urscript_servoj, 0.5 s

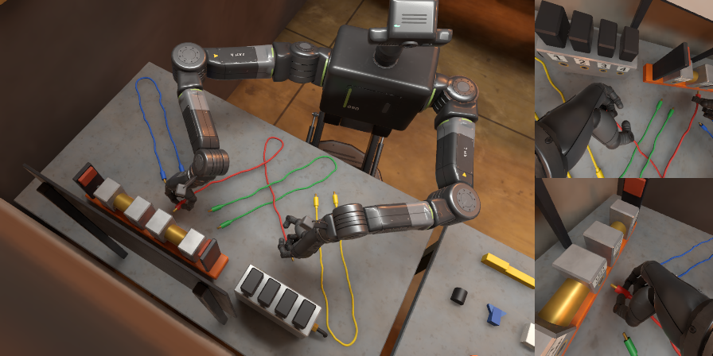R joints 118 66 -111 103 -116 93 -34, 523 -452 896, 39 8 -92, -21 -96 -17, 3, tips 22 33 106, 18 57 108, 6 45 62, -10 44 55, -22 42 51. L joints 94 8 -71 73 -93 71 -92, 539 -151 966, -43 -68 -60, -83 2 56, 15, tips 17 -26 107, 17 -68 108, 6 -43 74, -10 -40 66, -22 -39 60. Torso joints 198. Base. Camera 863 -120 1943, -43 -10 -90, -27 96 2
servoj([2.0523, 1.1587, -1.9453, 1.7915, -2.0176, 1.6299, -0.5922]) # right
rq_move(248) # right
set_thumb([0.022, 0.033, 0.106]) # right
set_index([0.018, 0.057, 0.108]) # right
set_middle([0.006, 0.045, 0.062]) # right
set_ring([-0.010, 0.044, 0.055]) # right
set_little([-0.022, 0.042, 0.051]) # right
servoj([1.6415, 0.1329, -1.2440, 1.2662, -1.6191, 1.2437, -1.6126]) # left
rq_move(216) # left
set_thumb([0.017, -0.026, 0.107]) # left
set_index([0.017, -0.068, 0.108]) # left
set_middle([0.006, -0.043, 0.074]) # left
set_ring([-0.010, -0.040, 0.066]) # left
set_little([-0.022, -0.039, 0.060]) # left
set_torso([0.198])
set_base([0.000, 0.000, 0.0000])

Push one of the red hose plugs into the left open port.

servoj([2.0522, 1.1723, -1.9416, 1.7873, -2.0317, 1.5869, -0.6603]) # right
rq_move(255) # right
set_thumb([0.021, 0.045, 0.100]) # right
set_index([0.020, 0.046, 0.102]) # right
set_thumb([0.017, -0.026, 0.106]) # left
set_index([0.017, -0.068, 0.107]) # left
set_little([-0.021, -0.039, 0.059]) # left
